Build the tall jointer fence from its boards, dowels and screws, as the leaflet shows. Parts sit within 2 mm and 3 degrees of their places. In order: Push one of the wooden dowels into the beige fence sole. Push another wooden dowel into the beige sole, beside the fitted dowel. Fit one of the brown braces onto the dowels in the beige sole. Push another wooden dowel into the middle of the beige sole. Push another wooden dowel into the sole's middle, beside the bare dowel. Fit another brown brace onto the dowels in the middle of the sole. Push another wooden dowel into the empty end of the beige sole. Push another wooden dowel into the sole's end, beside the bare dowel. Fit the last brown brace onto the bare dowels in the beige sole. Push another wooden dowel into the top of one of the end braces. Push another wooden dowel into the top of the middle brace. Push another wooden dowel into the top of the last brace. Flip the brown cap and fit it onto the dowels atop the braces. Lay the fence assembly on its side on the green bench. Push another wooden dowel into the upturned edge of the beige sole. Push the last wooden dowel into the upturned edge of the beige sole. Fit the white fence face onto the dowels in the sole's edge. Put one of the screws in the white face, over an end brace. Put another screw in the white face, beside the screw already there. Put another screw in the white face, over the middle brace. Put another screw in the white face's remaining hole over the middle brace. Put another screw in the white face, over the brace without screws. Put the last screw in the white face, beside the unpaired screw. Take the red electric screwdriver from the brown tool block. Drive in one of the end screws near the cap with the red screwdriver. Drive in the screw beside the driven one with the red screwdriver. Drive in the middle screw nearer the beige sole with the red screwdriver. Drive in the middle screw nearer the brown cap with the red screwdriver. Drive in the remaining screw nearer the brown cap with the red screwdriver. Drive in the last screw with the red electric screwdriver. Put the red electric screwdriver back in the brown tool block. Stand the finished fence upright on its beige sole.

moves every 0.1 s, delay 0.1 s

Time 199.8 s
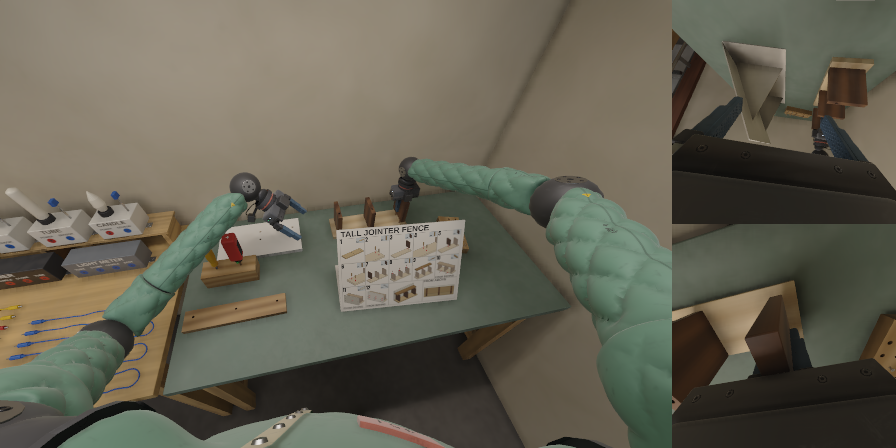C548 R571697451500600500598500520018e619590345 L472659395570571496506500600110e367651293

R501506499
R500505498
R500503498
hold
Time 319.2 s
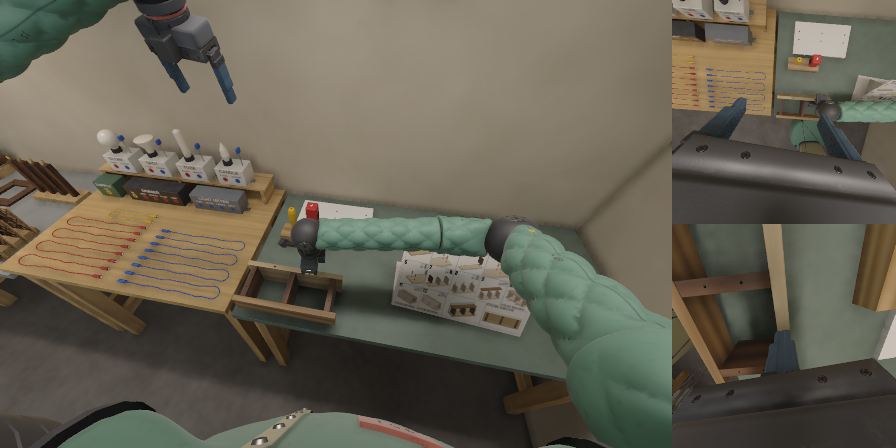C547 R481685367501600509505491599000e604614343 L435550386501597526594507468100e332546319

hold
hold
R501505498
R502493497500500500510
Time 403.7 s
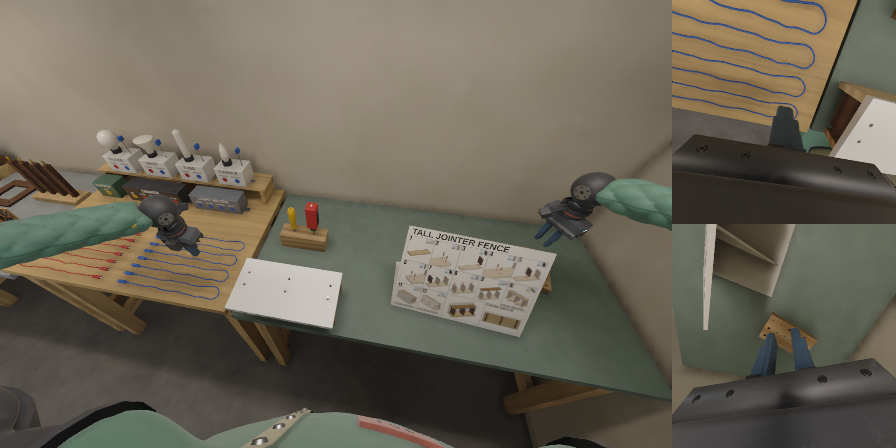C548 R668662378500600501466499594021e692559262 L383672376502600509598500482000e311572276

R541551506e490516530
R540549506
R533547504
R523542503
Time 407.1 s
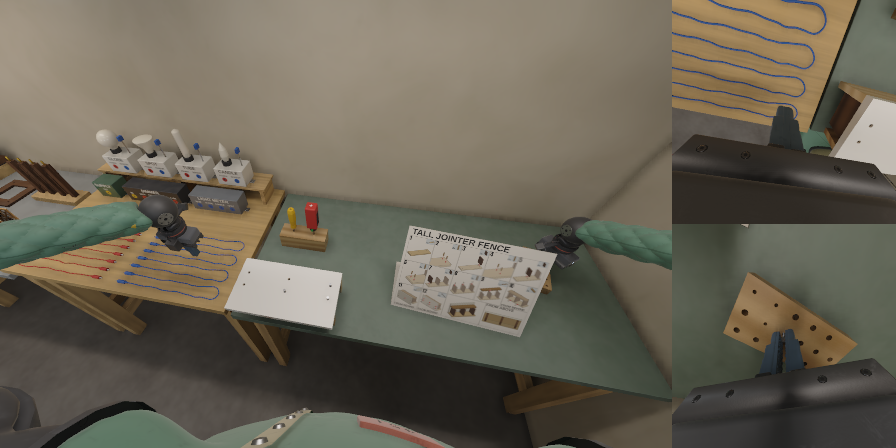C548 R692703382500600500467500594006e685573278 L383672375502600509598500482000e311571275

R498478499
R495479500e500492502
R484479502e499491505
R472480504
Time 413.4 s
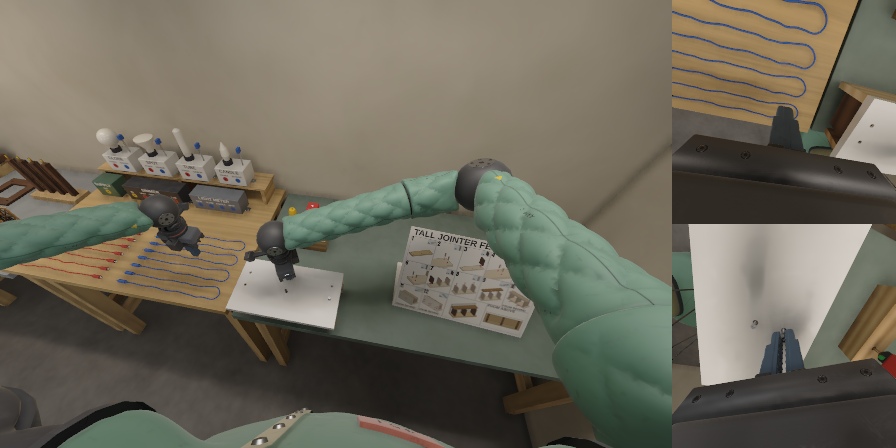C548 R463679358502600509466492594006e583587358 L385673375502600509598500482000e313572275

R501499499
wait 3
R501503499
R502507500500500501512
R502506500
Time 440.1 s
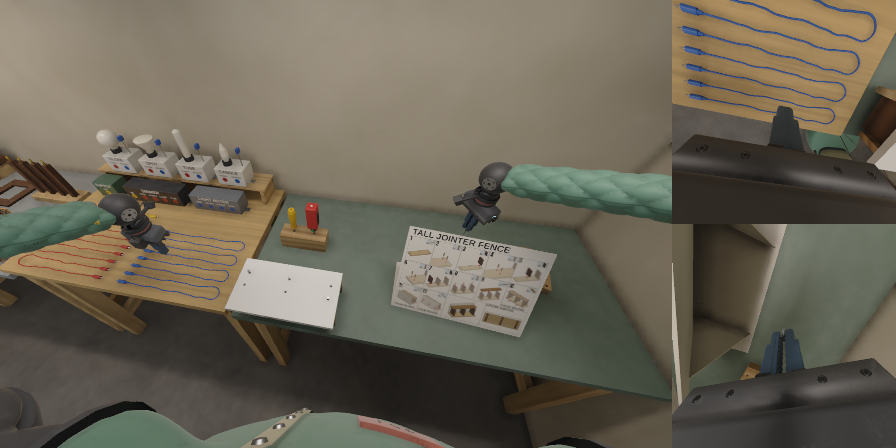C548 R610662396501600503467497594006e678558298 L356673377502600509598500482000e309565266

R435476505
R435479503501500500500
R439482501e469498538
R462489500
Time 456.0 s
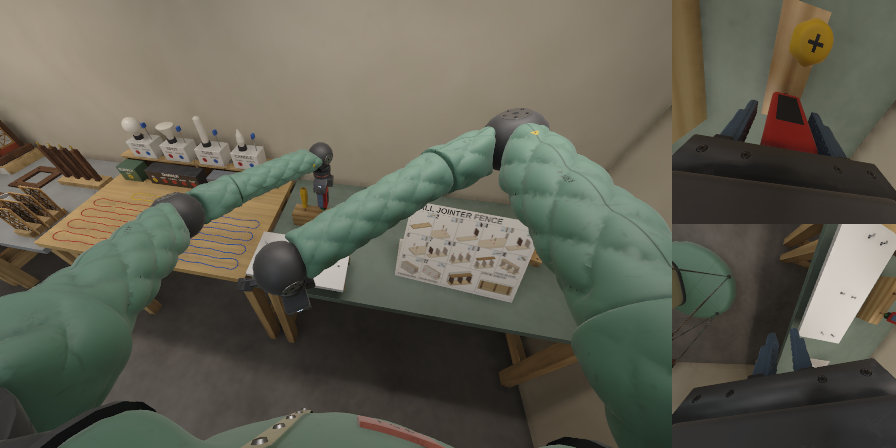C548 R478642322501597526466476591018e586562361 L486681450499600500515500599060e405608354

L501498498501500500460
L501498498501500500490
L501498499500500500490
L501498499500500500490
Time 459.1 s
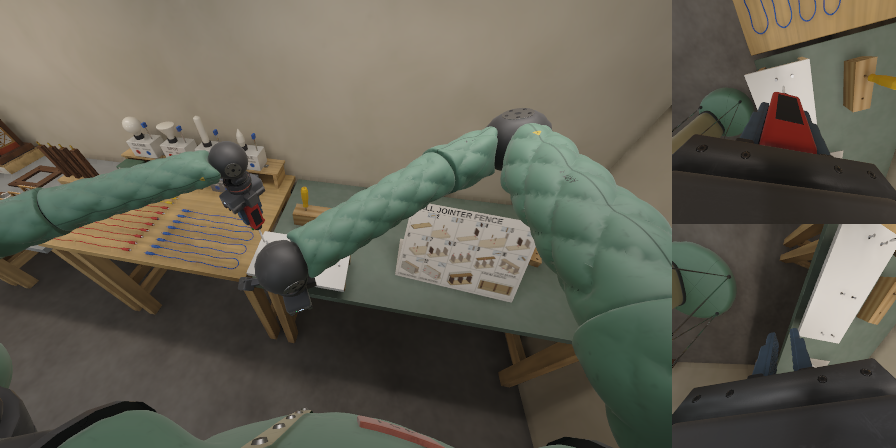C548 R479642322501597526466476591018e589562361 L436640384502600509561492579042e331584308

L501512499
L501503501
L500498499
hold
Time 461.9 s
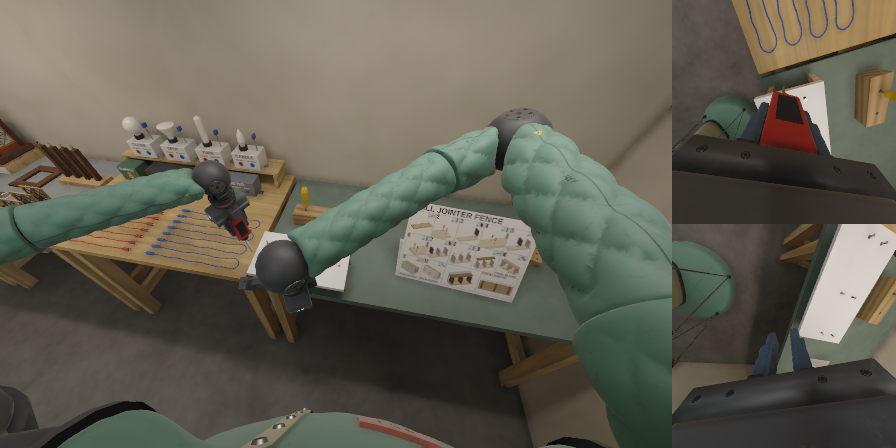C548 R479642323501597526466476591018e589562361 L423653385502600509563492577042e326584299

hold
L501498499
hold
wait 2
L501486497
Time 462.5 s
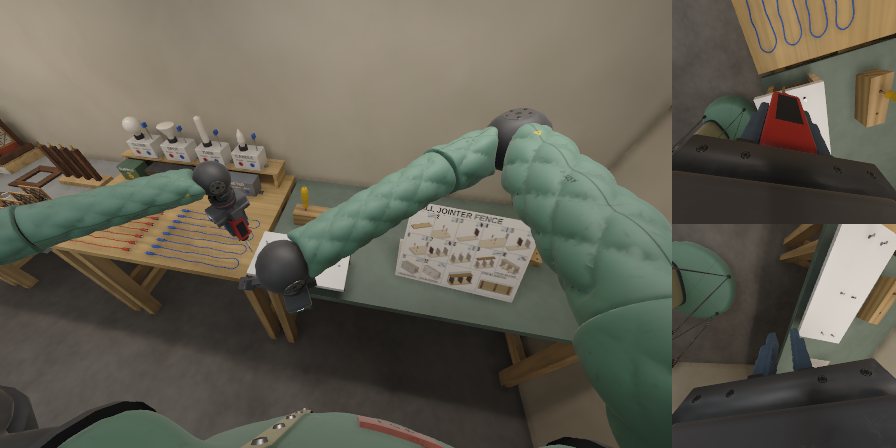C548 R479642323501597526466476591018e589562361 L423653385502600509563492577042e326585299

L502476496
L513473494
L524479492e510501517
L528489493e513505520
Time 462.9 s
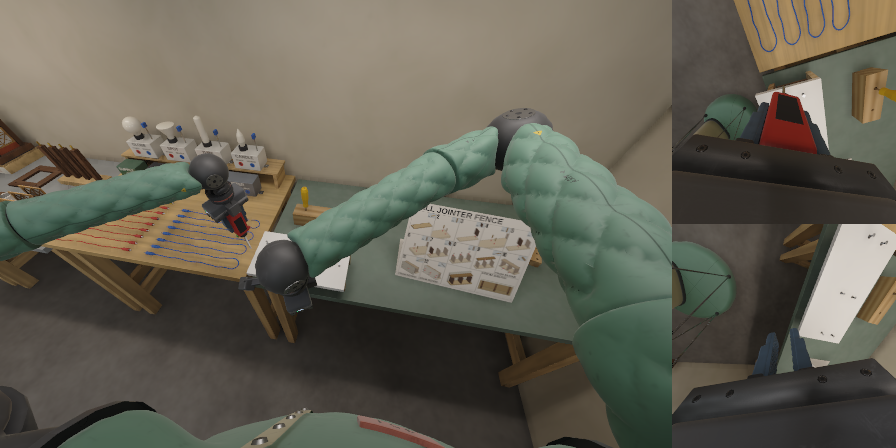C548 R479642323502597526466476591018e589562361 L426646384502600509563491577042e327583302

L524497495e512509516
L514500497e508507510
hold
hold
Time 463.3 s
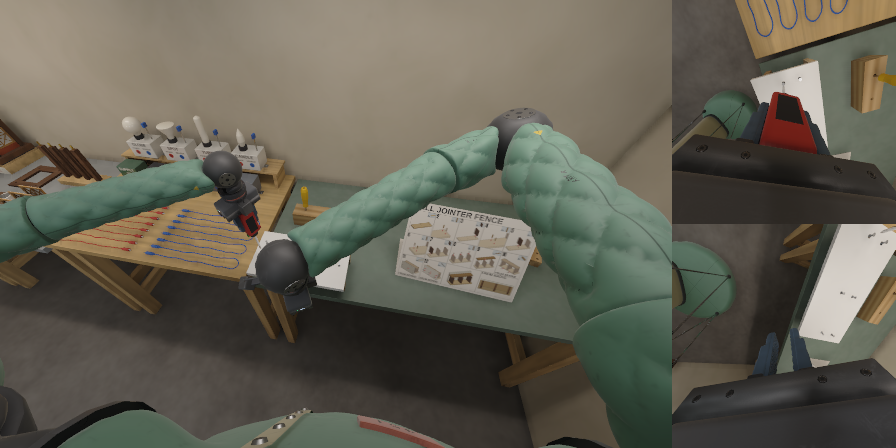C548 R479642323501597526466476591018e588562361 L434645382502600509563492577042e329584305

hold
hold
hold
hold
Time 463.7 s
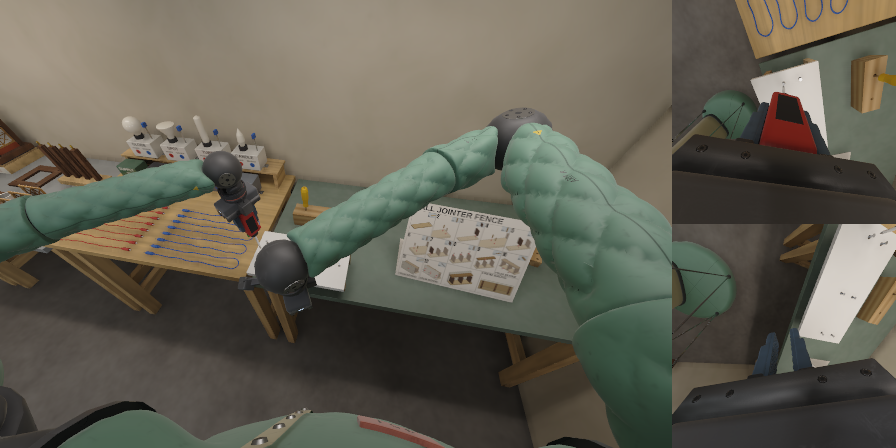C548 R479641322502597526466476591018e589562361 L434645382502600509563492577042e329584305

hold
L501503500
L501508500
L501510499
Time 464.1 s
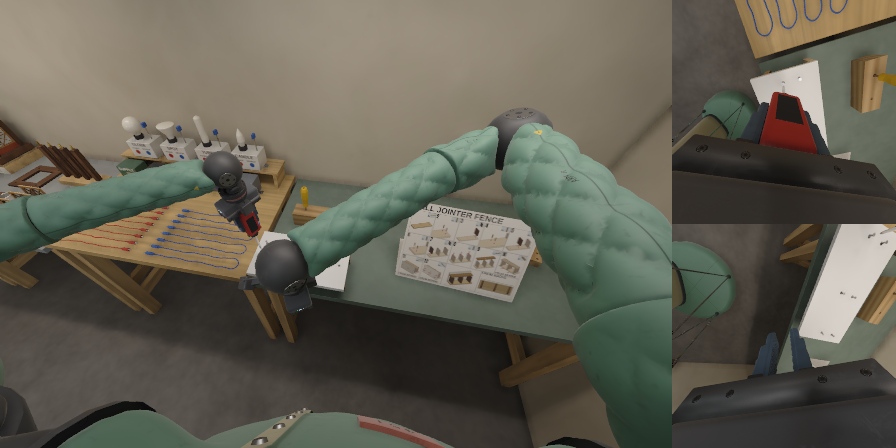C548 R479641323501597526466476591018e588562361 L434645382502600509563492577042e329585305

L502507499
L502506499
L502507500
L501509500500500500500
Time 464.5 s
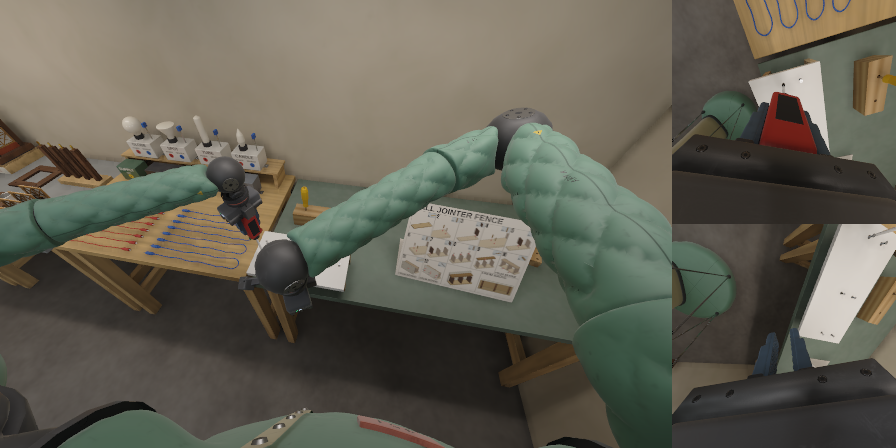C548 R479641323501597526466476591018e589562361 L434649383501600509563492577042e330586306

L501509500
L501510500
L501511500
hold
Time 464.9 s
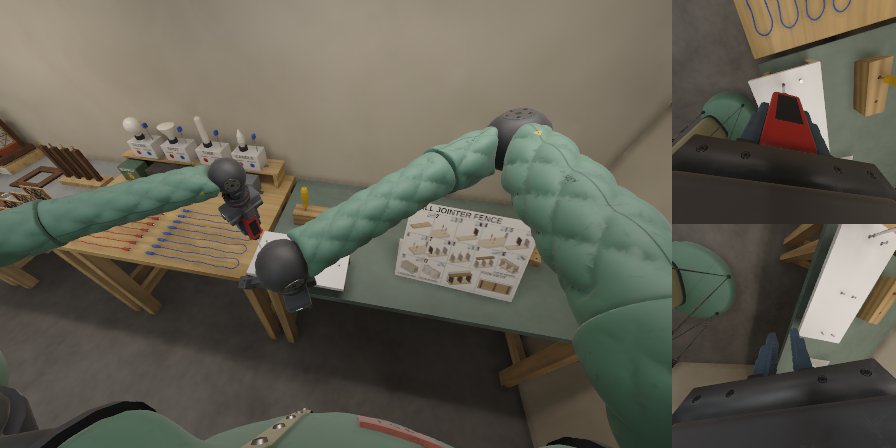C548 R479642323501597526466476591018e588562362 L434650384501600509563492578042e330587307

hold
L501511500
hold
L501511499
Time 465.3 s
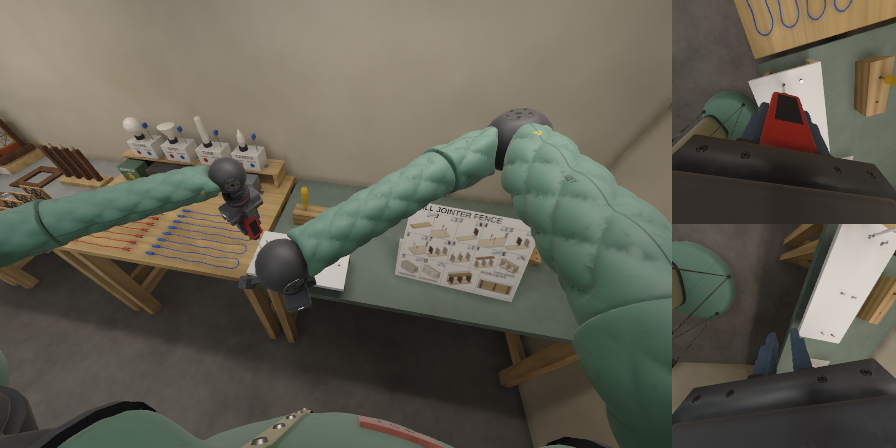C548 R479642324501597526466476591018e588562362 L433650384501600508562493578042e330587307

hold
hold
hold
hold
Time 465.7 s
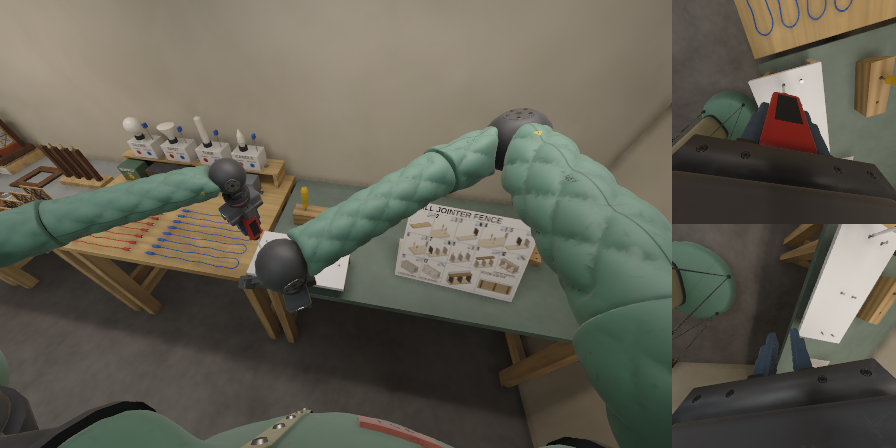C548 R479642324501597526466476591018e588562362 L433650384501600508562493578042e330587307

hold
hold
hold
L501509499
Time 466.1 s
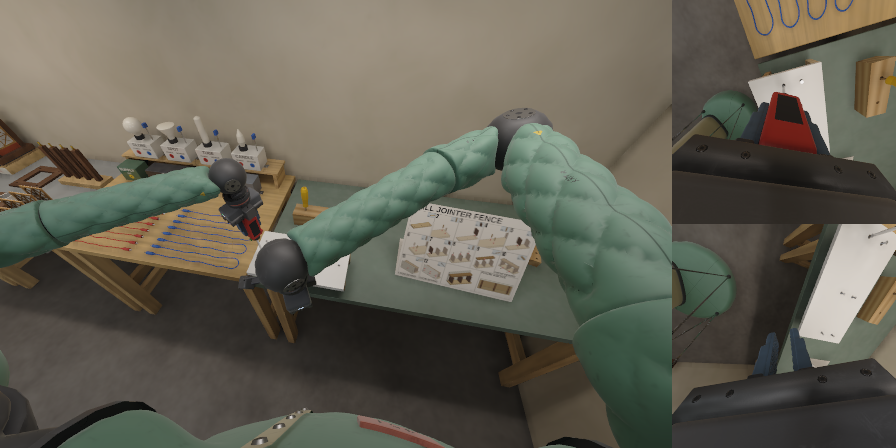C548 R479642323501597526466476591018e588562362 L433651384501600508562493578042e330587307

hold
L501509499
hold
L501509500
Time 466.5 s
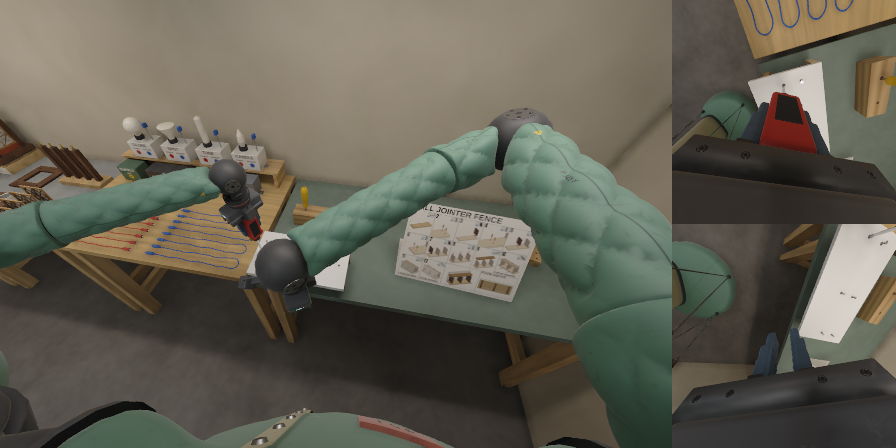C548 R479642323501597526466476591018e588562362 L433651384501600508562493578042e330588307

hold
L501509499
hold
L501509499
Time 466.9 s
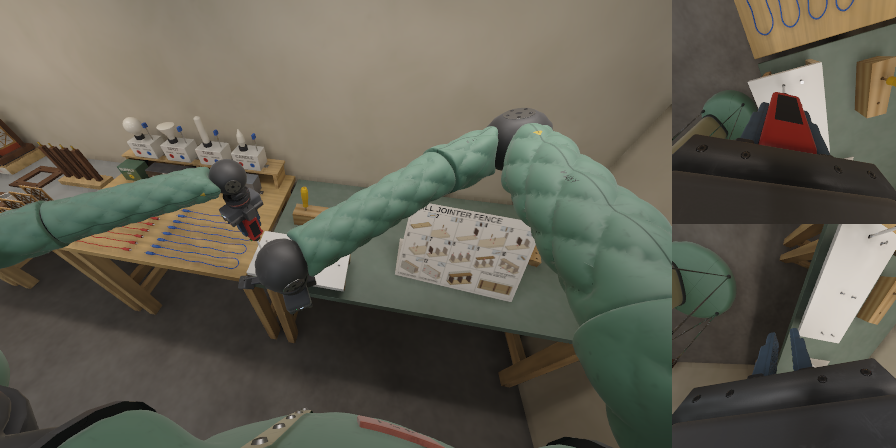C548 R479642323501597526466476591018e588562362 L433652384501600508562493578042e330588307

hold
hold
L502509499
hold
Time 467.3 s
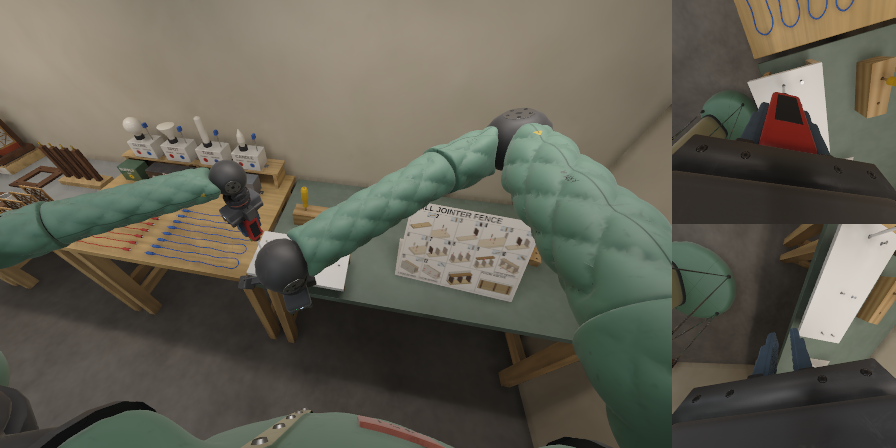C548 R479642323501597526466476591018e588562362 L433652384501600508562493578042e330588307

L501509499
hold
L501509499
hold
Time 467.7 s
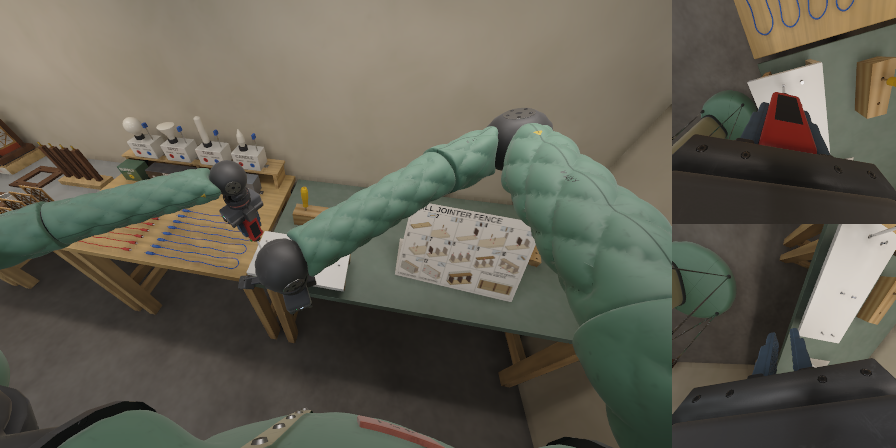C548 R479642323501597526466476591018e588562362 L433652384501600508562493578042e330588307

hold
L501509500
hold
L502509499
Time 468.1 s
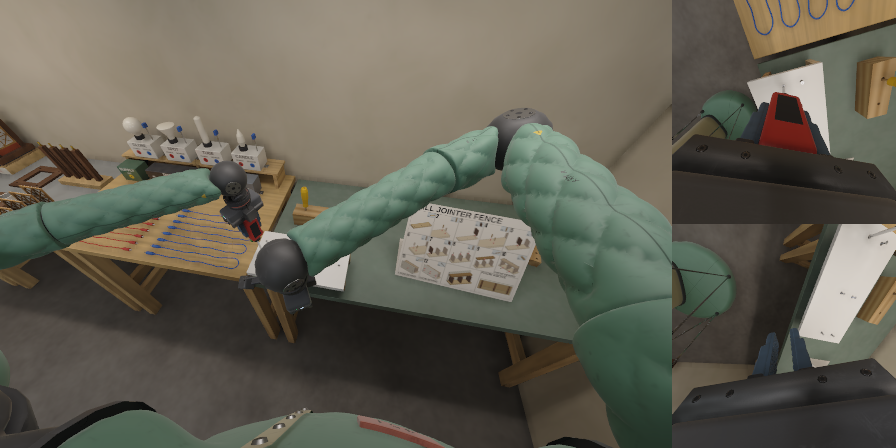C548 R479642323501597526466476591018e588562362 L433653384501600508562493578042e331588307

hold
L501509499
hold
hold
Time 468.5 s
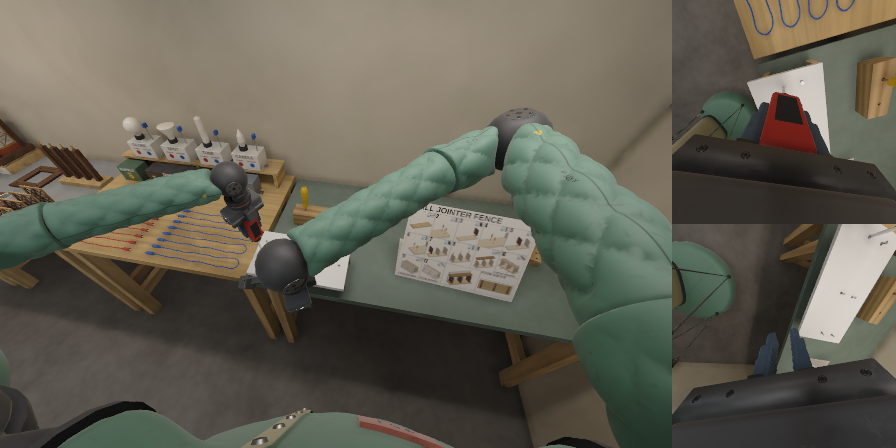C548 R479642323501597526466476591018e588562362 L433653384501600508562493578042e331588307

hold
hold
hold
hold
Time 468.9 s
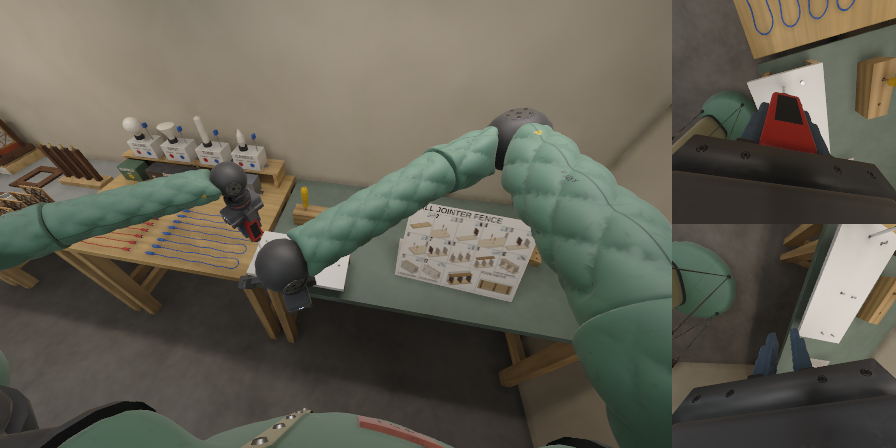C548 R479642323501597526466476591018e588562362 L433653384501600508562493578042e331588307

hold
hold
L501499498
L501490498
L502478499
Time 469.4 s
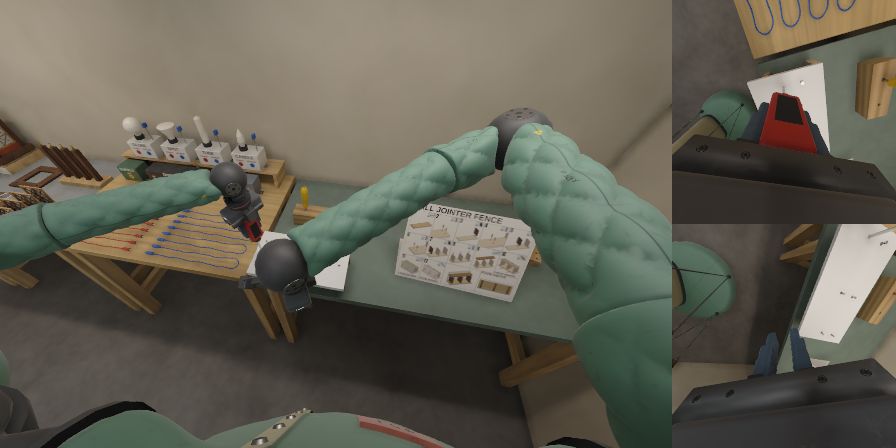C548 R479642323501597526466476591018e588562362 L433653384502600508562492578042e330588306

L503469502
L504474512e507493513
L506485522
L506495523
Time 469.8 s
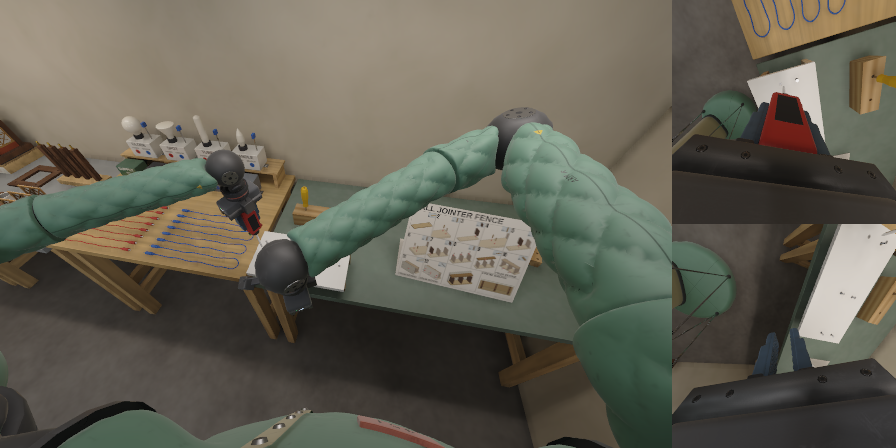C548 R479642322501597526466476591018e589562361 L434644387502600509563492577042e332585309

L505501517
L503500509
hold
L501497498
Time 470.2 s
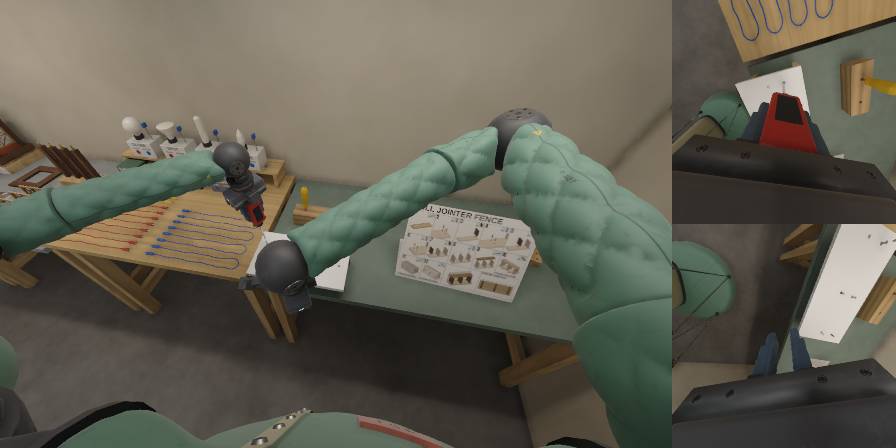C548 R479642322501597526466476591018e588562361 L436645393502600508563492577042e334587312

hold
hold
hold
hold
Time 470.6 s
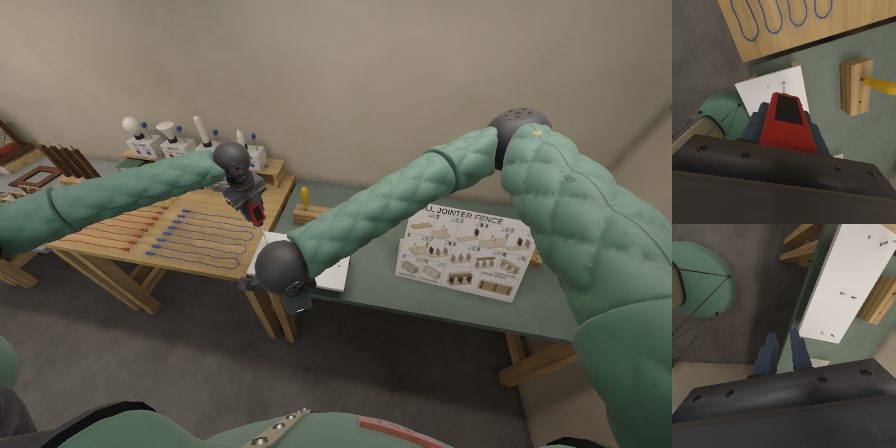C548 R479642322501597526466476591018e588562361 L436645393502600509563492577042e335587312

hold
L501498499
hold
hold
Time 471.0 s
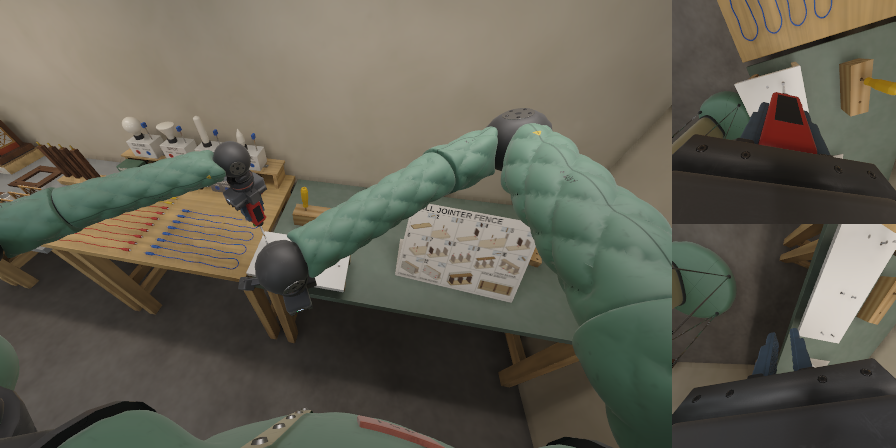C548 R479642322501597526466476591018e588562361 L436645393502600509563492577042e335587312

hold
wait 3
L501502499
L501507499
L501509499
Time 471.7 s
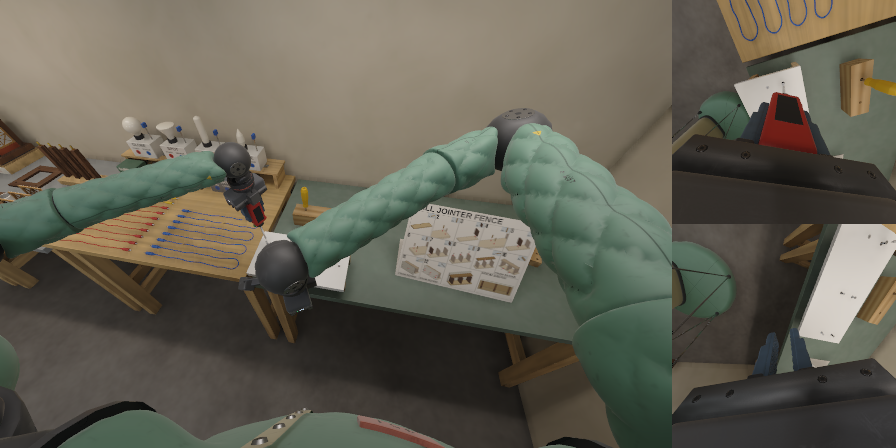C548 R479642322501597526466476591018e588562361 L436646393502600509563492577042e335587312

L501507499
L501506499
L501508499
L501509499500500500500
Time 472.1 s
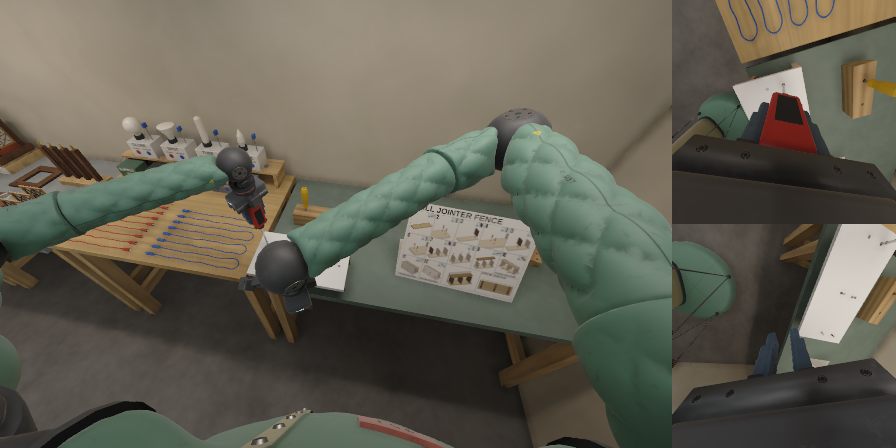C548 R479642323501597526466476591018e588562362 L436649394501600509563492577042e335588313

hold
L501510500
hold
L501509499
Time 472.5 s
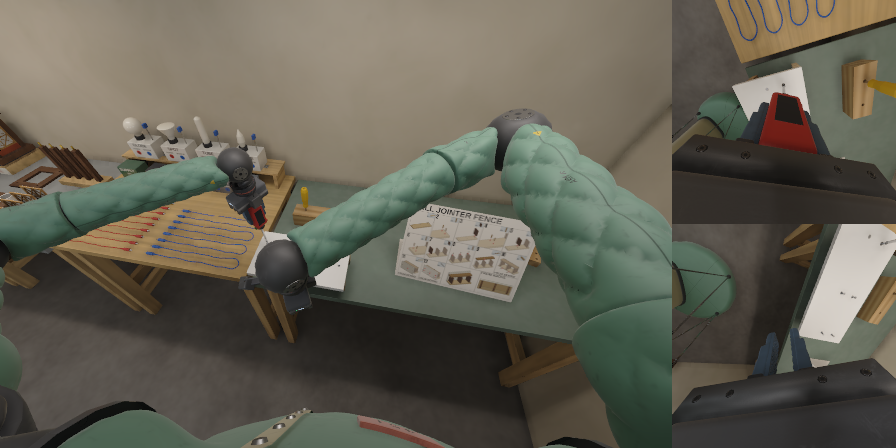C548 R479642323501597526466476591018e588562362 L436649395501600509563493578042e335589313

L501510499
hold
hold
L501510499
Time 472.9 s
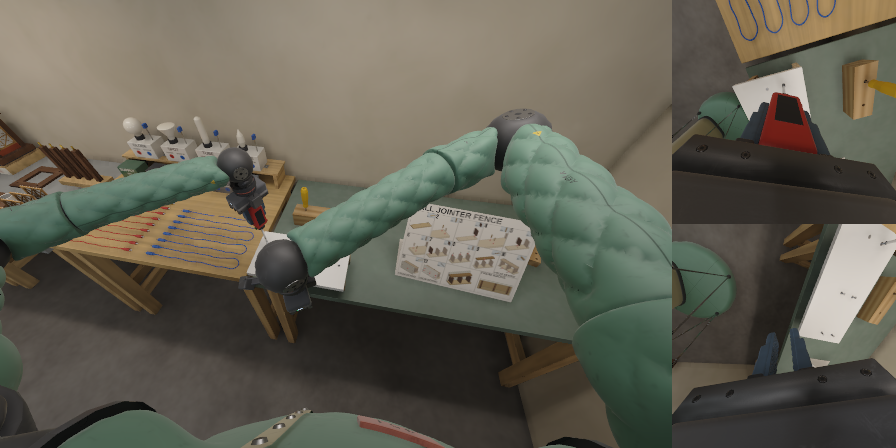C548 R479642323501597526466476591018e588562362 L436650395501600508562493578042e335589313

hold
hold
hold
hold
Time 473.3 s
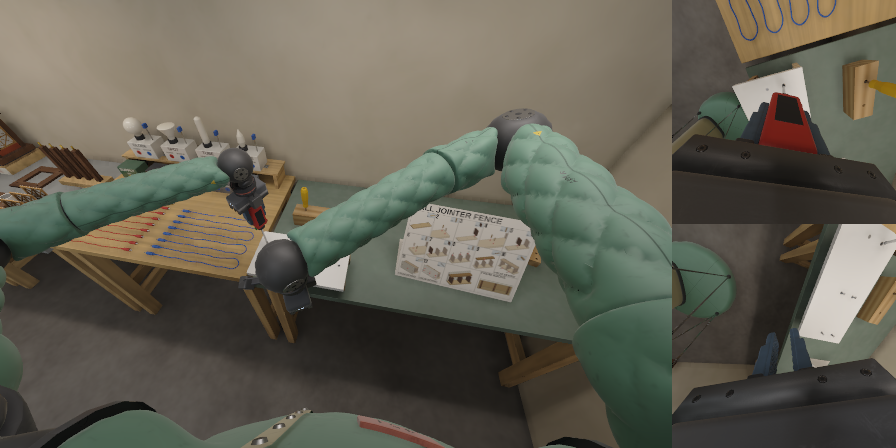C548 R479642323501597526466476591018e588562362 L436650395501600508562493578042e335589313

hold
L501508499
hold
hold
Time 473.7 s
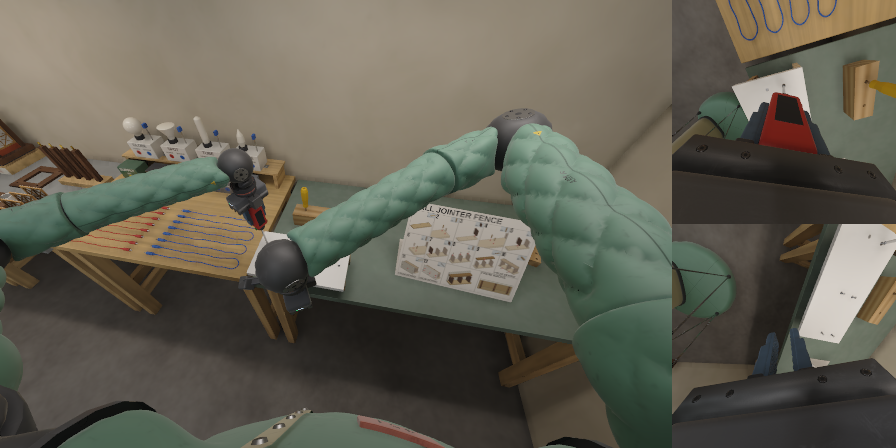C548 R479642323501597526466476591018e588562362 L436650395501600508562493578042e335589313

L501508499
L501508499
L501508499
L501508499
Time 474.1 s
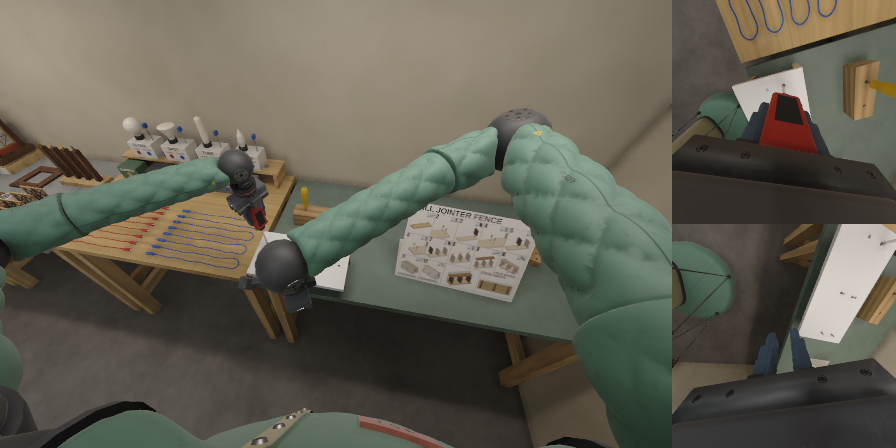C548 R479642323501597526466476591018e588562362 L436651395501600508562493578042e335589313

L501508499
L501508499
L501508499
L501508499
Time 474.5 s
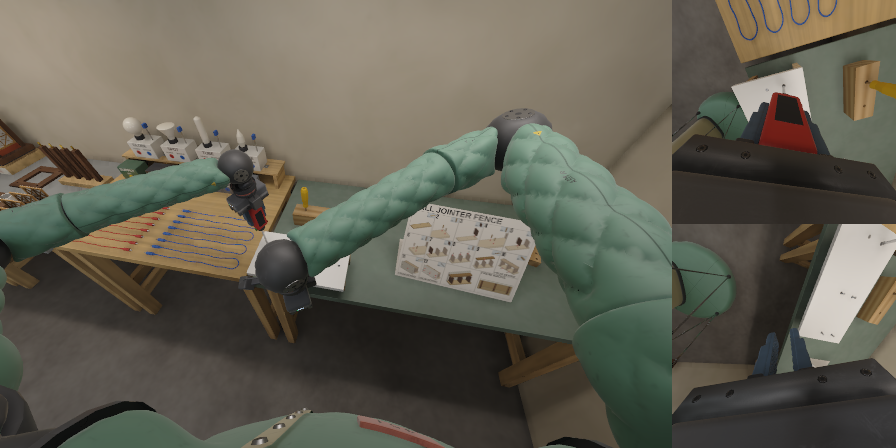C548 R479642323501597526466476591018e588562362 L436651395501600508562493578042e335590313

L501508499
hold
L501508499
hold
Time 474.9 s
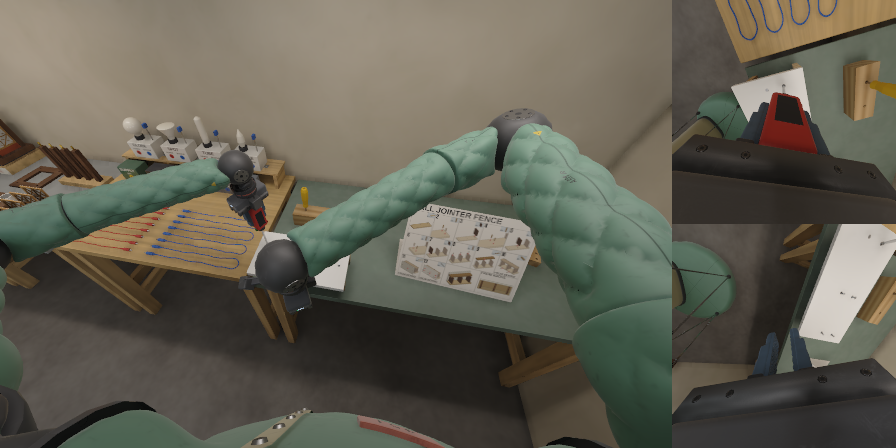C548 R479642323501597526466476591018e588562362 L435651395501600508562493578042e335590313

L501508500
hold
L501508499
L501508499
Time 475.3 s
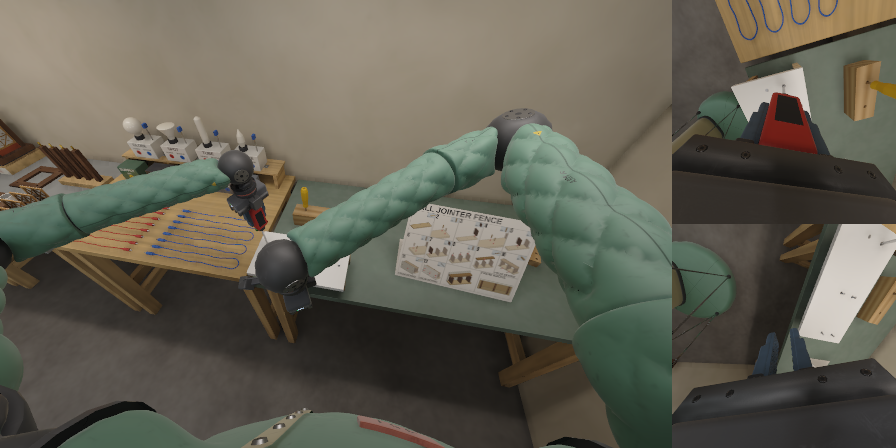C548 R479642323501597526466476591018e588562362 L435652395501600508562493578042e335590313

L501509499
hold
hold
hold
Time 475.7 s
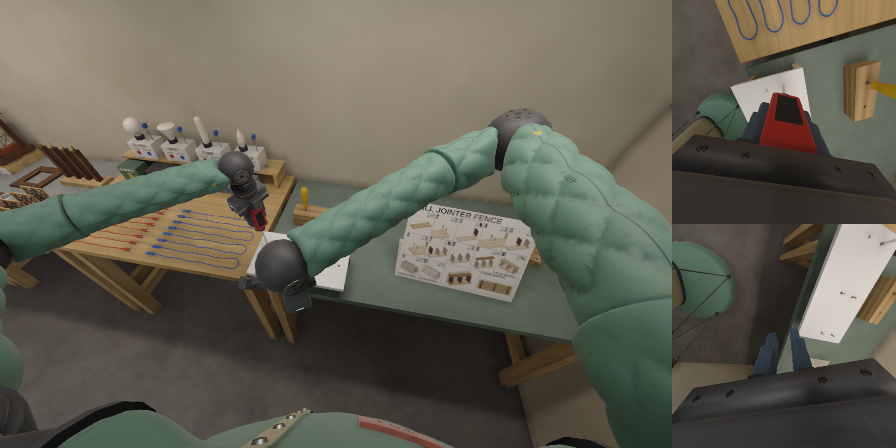C548 R479642323501597526466476591018e588562362 L435652395501600508562493578042e335590313

L501509499
hold
hold
hold
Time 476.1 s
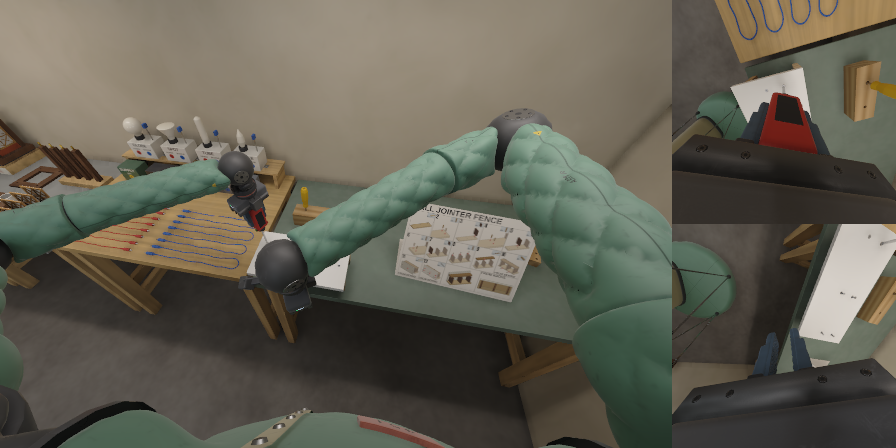C548 R479642323501597526466476591018e588562362 L435652395501600508562493578042e335590313

L501509499
hold
hold
L502509499
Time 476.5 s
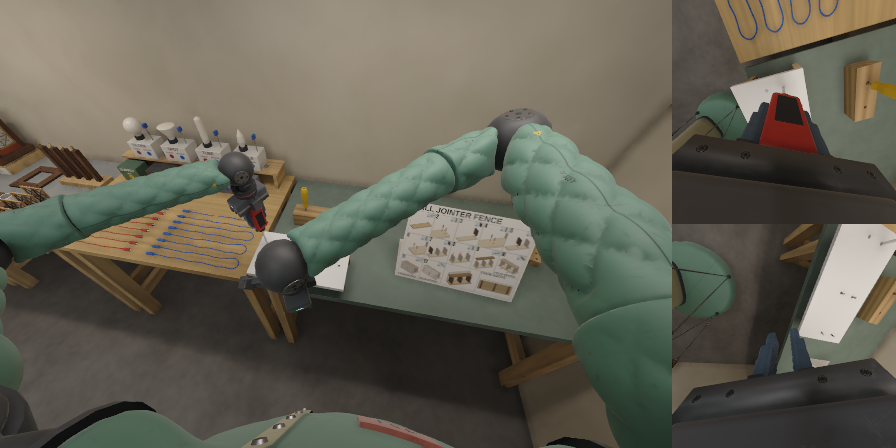C548 R479642323501597526466476591018e588562362 L435653395501600508562493578042e335590313

hold
hold
hold
L501508499
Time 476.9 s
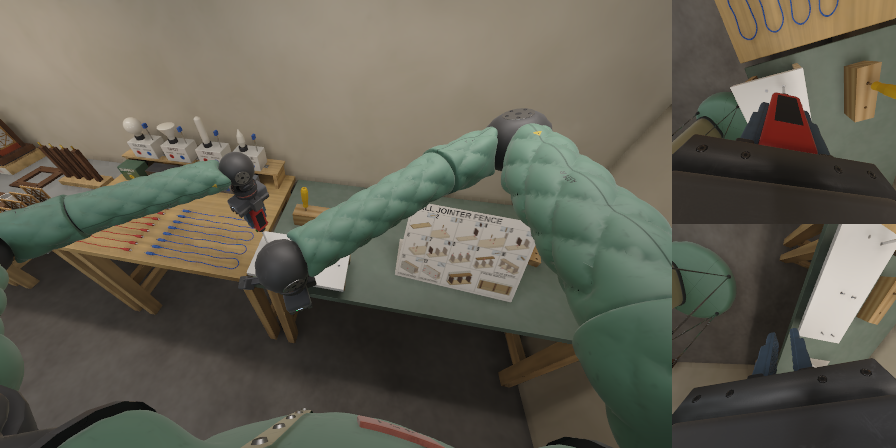C548 R479642323501597526466476591018e588562362 L436653395501600508562493578042e336590313

hold
hold
hold
hold
hold
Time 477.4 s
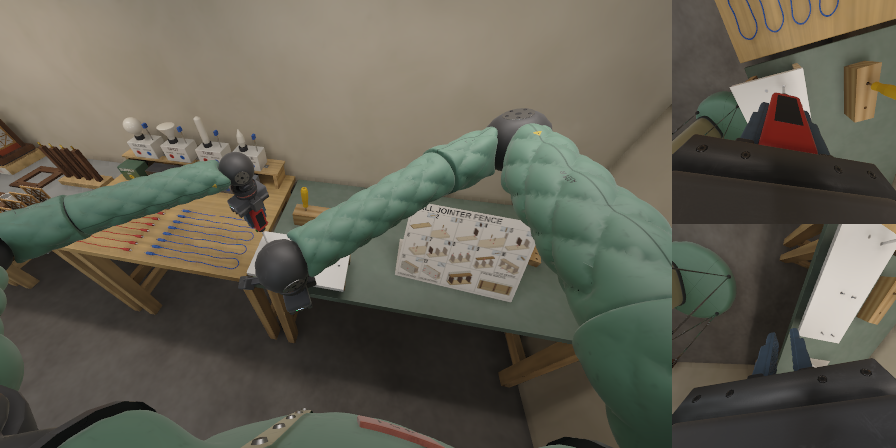C548 R479642323501597526466476591018e588562362 L435653395501600508562493578042e336590313

L501496498
L503485497
L512475494
L526471491e511496517
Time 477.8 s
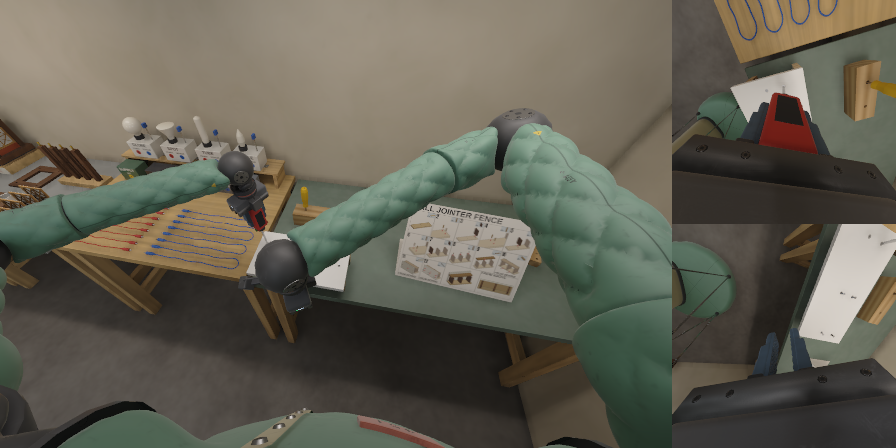C548 R479642323502597526466476591018e589562361 L436650394501600509563493577042e336589312

L545479487e523503528
L559490486
L561497487
L554499490
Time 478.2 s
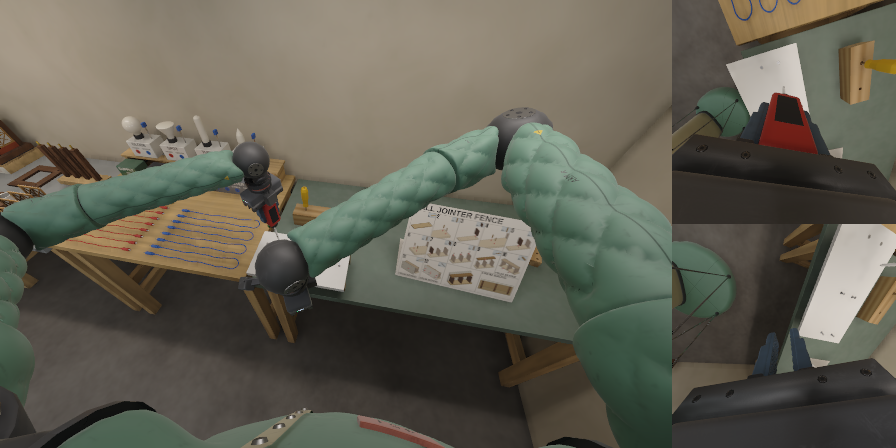C548 R479641322501597526466476591018e589562361 L452643390501600509563492577042e343590321

L538501493
L525502494
L513501495
hold
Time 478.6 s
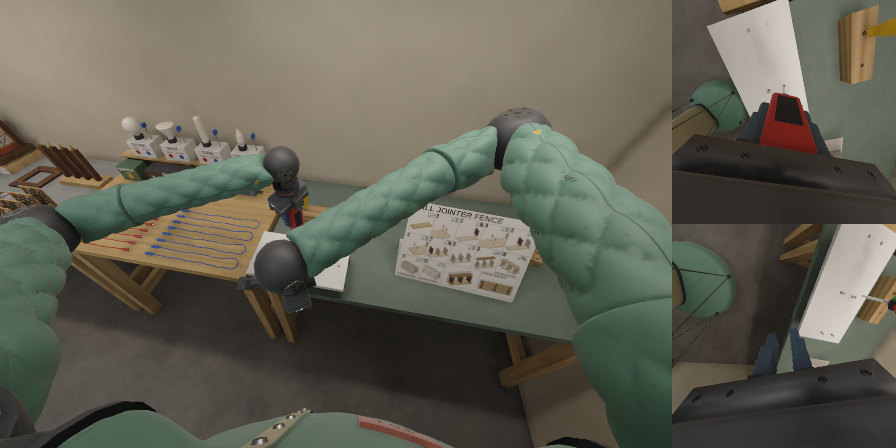C548 R479642322501597526466476591018e587562361 L468644386501600509563493577042e353596329

hold
hold
hold
hold
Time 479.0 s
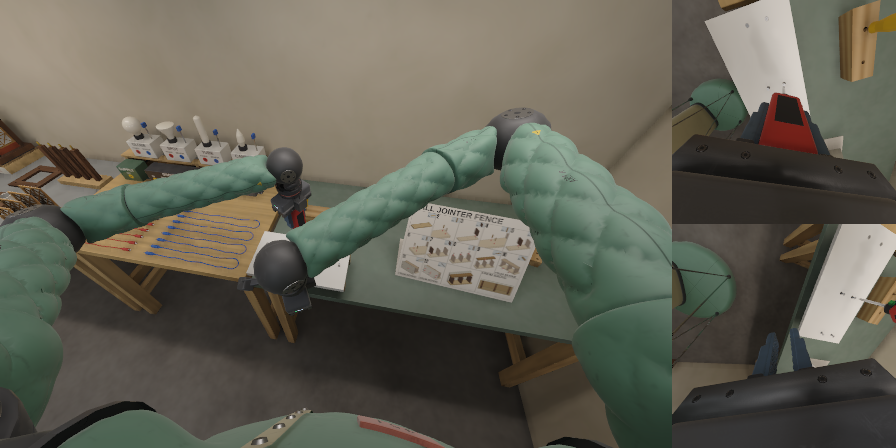C548 R479641322501597526466476591018e588562361 L470645386501600509563492577042e355596330

hold
hold
hold
hold
